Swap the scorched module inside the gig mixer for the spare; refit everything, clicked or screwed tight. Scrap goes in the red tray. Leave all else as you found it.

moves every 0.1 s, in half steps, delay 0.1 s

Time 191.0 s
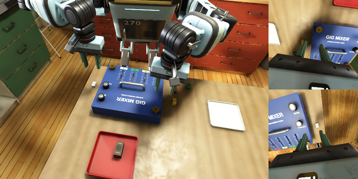C549 R458619381500600502402500518042e400569428 L529616347500600501405499530042e583580398

R484600515500498498500
R488590512
R491568507
R495544505
R498522502
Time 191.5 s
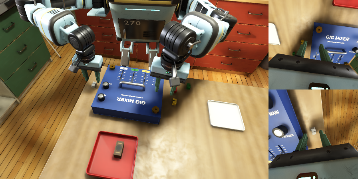C549 R455640384501600502402501518042e395579430 L529616346500600501405499530042e583580398

hold
hold
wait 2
R500512500502504500500
R500526502502508500500
R500532502
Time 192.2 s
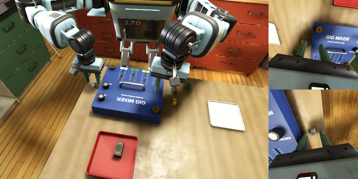C549 R455643384501600503402501520042e395579430 L529616347500600501405499530042e583580398

R500528502
R500518502
hold
hold
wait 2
R500500498500500500460
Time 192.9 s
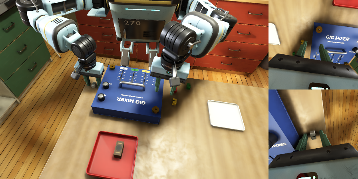C549 R455647384501600503402501521042e396582430 L529616347500600501405499530042e583580398

R500500498500500500460
R500500500500500500462
hold
hold
hold
R500496500
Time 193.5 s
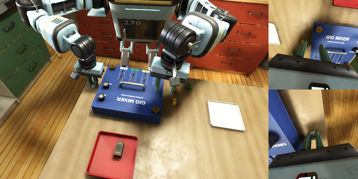C549 R455647384501600503402501521015e396582430 L529616347500600501405499530042e583580398

R500476500
R502450500
R506422501e505460503
R514404502500498502500e514446498
R529398502
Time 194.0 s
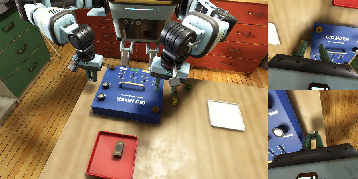C549 R457632384501600502402501520015e397574430 L529616346500600501405500530042e583579398

R545408503
R570434506
R590468509
R600506507500498500500
R596532506500498500500
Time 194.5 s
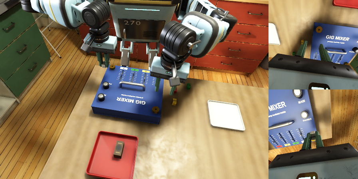C549 R474617385500600502402500520015e406567424 L529616347500600501405500530042e583580398

R574538507e556506467
R551530505e538502480
R525516502
hold
hold
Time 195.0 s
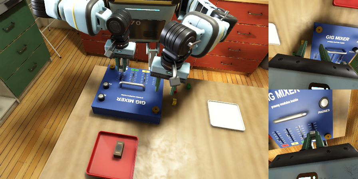C549 R488624386500600502402499519015e419568417 L529616347500600501405499530042e583579398

hold
hold
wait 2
R500518500496498501500
R500534500494498501500
R500540500
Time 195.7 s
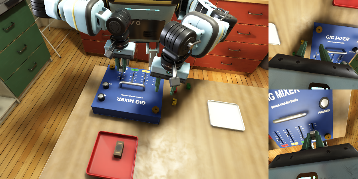C549 R488627386500600501402500518015e419569416 L529616347500600501405499530042e583580398

R500538500
R500536500
R500532500
R502534500
hold
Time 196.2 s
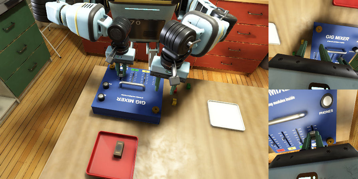C549 R488632386500600499402500519015e418571416 L529615347500600501405500530042e583580398

hold
hold
R500522500
R502512500
R502504500
R502498500
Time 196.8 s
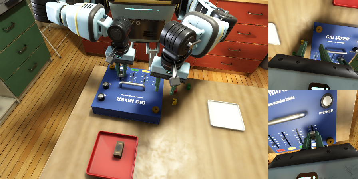C549 R488632386499600500402500519015e418571416 L529616347500600501405500530042e583580398

R502496500
R502494500
hold
hold
R500500500500500500500
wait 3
R500500500500500500527
hold
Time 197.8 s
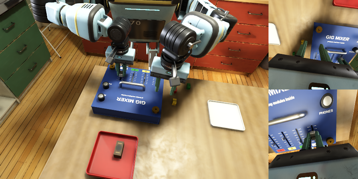C549 R488632386500600500402500519015e418572416 L529616347500600501405500530042e583580398

hold
hold
hold
hold
R500490500 L507502505
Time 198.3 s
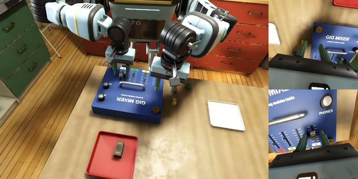C549 R488632386500600500402500519042e418572416 L529616347500600501405499530042e583580398

R502468500 L523504519
R493444497 L542514536500498500500e570502508
R474430492 L559530554500494500500e600508517
R449432485 L568544563500494500500
R424450479 L568556563500494500500
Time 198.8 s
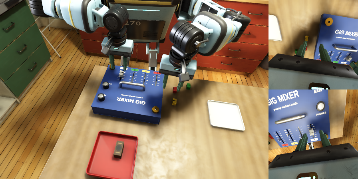C549 R484620385500600500402500519042e417567418 L539620355500600501404500528042e597581400

R405470472e444492535 L565562559500494502500
R396490469500500502500e443500537 L565564559500494502500
R396500469 L568560561500494500500
R399504471 L568556563502494500500
R407504473 L563540557
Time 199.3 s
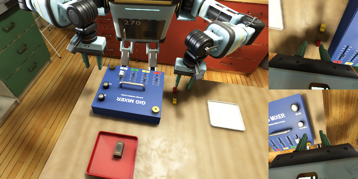C549 R456614377500600500402500519042e400567429 L559638374499600500402499522042e626592413

R428504480 L551524547500496500500
R454502487 L535510531
R479500493 L516502514
L505502503
hold
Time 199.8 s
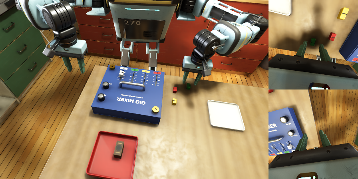C549 R445615374500600500402500519042e396569432 L568641381499600500402499520042e635594420

L500500500
hold
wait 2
L500514500
L502528502502500500500
L502534502
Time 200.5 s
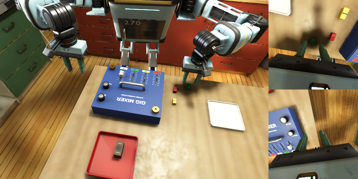C549 R445615374500600500402500519042e396569432 L567643381499600500402499520042e635595420

L502528500
L500518500
hold
hold
hold
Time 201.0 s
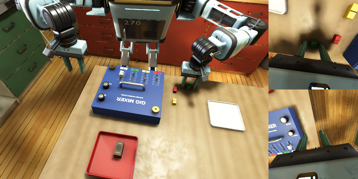C549 R445615374500600500402500519042e396569432 L568648381499600501402499520042e635597420

L500500500500500500460
L500500500500500500460
L500500500500500500460
hold
hold
L500500500500500500460
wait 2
L500488500
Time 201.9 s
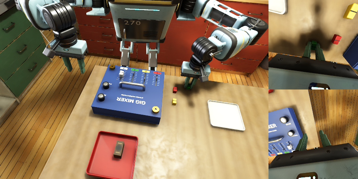C549 R445615374500600500402500519042e396569432 L568648381499600501402499520015e635597420

L498466500
L488442502e490470489
L470422504
L448418506
L428430507
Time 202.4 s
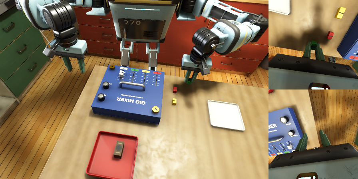C549 R445615374500600500402500519042e396569432 L565637381499600501402499520015e633591418

L414448509
L404464510e426476454
L399478511e417478456
L397488511e413486460
L396494509498500500500e412488467
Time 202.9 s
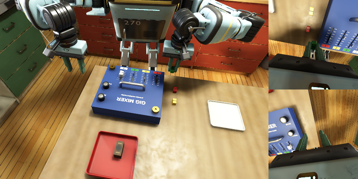C549 R445615374500600500402500519042e396569432 L541624384499600501402499520015e614585406

L396500509
L397506511
L399510511
L412510509
L434510506
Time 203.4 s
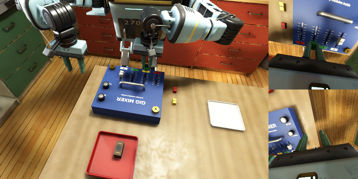C549 R445615374500600500402500519042e396569432 L513624387500600501402499520015e589583399

L460506504
L484502502
hold
hold
hold
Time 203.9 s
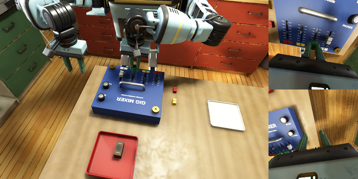C549 R445615374500600500402500519042e396569432 L504625388499600500402499520015e579584398

hold
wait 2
L498518500
L496536501498500498500e494512499
L496542501e500512500
L498538500
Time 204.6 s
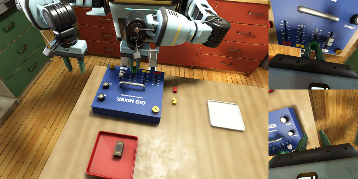C549 R445615374500600500402500519042e396569432 L503629388500600500402500520015e579585398

L502538500
L502534500
L502536500
hold
hold
